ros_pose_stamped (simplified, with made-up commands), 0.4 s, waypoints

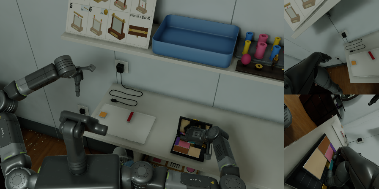R 399 -488 9, 40 -8 -91, 37 93 8, 23, tips 16 20 107, 16 74 108, 6 43 73, -10 40 64, -22 39 57. L 503 48 323, 0 0 -100, -100 0 0, 96, tips 15 12 123, 21 -106 124, 4 -106 125, -13 -107 122, -28 -104 102. Camera -554 -212 1255, 73 -2 -69, -3 -100 -1
right_pose: {position: {x: 0.3986, y: -0.4885, z: 0.0093}, orientation: {x: 0.191, y: 0.959, z: -0.001, w: 0.211}}
right_gripper: {position: 0.0232}
right_thumb: {thumb_x: 0.0161, thumb_y: 0.0201, thumb_z: 0.1070}
right_index: {index_x: 0.0164, index_y: 0.0735, index_z: 0.1078}
right_middle: {middle_x: 0.0060, middle_y: 0.0430, middle_z: 0.0728}
right_ring: {ring_x: -0.0099, ring_y: 0.0403, ring_z: 0.0639}
right_little: {little_x: -0.0219, little_y: 0.0392, little_z: 0.0567}
left_pose: {position: {x: 0.5026, y: 0.0483, z: 0.3229}, orientation: {x: 0.708, y: -0.707, z: -0.001, w: 0.000}}
left_gripper: {position: 0.0960}
left_thumb: {thumb_x: 0.0151, thumb_y: 0.0120, thumb_z: 0.1231}
left_index: {index_x: 0.0211, index_y: -0.1057, index_z: 0.1242}
left_middle: {middle_x: 0.0040, middle_y: -0.1062, middle_z: 0.1253}
left_ring: {ring_x: -0.0125, ring_y: -0.1069, ring_z: 0.1216}
left_little: {little_x: -0.0281, little_y: -0.1044, little_z: 0.1022}

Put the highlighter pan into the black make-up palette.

right_pose: {position: {x: 0.4035, y: -0.4699, z: 0.0323}, orientation: {x: 0.191, y: 0.960, z: -0.002, w: 0.206}}
right_gripper: {position: 0.0249}
right_thumb: {thumb_x: 0.0161, thumb_y: 0.0191, thumb_z: 0.1070}
right_index: {index_x: 0.0162, index_y: 0.0737, index_z: 0.1079}
right_middle: {middle_x: 0.0060, middle_y: 0.0436, middle_z: 0.0740}
right_ring: {ring_x: -0.0099, ring_y: 0.0403, ring_z: 0.0659}
right_little: {little_x: -0.0208, little_y: 0.0392, little_z: 0.0594}
left_pose: {position: {x: 0.5025, y: 0.0482, z: 0.3230}, orientation: {x: 0.708, y: -0.707, z: -0.001, w: 0.000}}
